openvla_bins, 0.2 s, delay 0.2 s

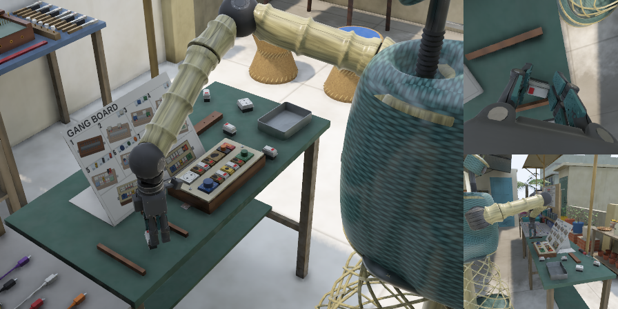R -194 201 1496, 3 81 59, 34 55 -77, 41. Base. Camera 1905, -2 -81 -59

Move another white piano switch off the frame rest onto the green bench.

142 102 151 128 141 139 70 128 128 128
